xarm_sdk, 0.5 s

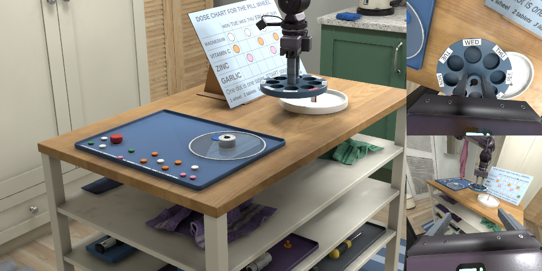R 356 -198 184, 9 97 -23, 96 -2 28, 110. L 429 274 112, -1 0 -100, 96 -29 -1, 31. Base. Camera -1182 374 564, 93 9 -36, 8 -100 -4
right.set_servo_cartesian([356.0, -197.7, 183.9, 130.0, -68.8, 136.9])
right.set_gripper_position(850)
left.set_servo_cartesian([429.0, 274.3, 112.3, -179.7, 0.2, 73.1])
left.set_gripper_position(240)
base.move(0.0, 0.0, 0.0)

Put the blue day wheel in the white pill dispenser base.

right.set_servo_cartesian([356.3, -198.1, 183.4, 130.0, -68.8, 136.8])
left.set_servo_cartesian([519.8, 218.8, 110.3, -180.2, -0.1, 75.3])
left.set_gripper_position(164)
base.move(-0.3, 0.0, 0.0)
